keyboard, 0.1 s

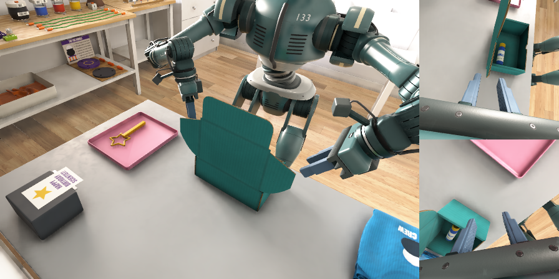R -27 479 698, 18 96 -19, -19 22 96, 49. L 232 371 385, -46 82 33, 59 0 81, 31. Base. Camera 600, 4 63 77, 100 -6 0

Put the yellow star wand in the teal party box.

R> a22 f1 w7 q5 j2
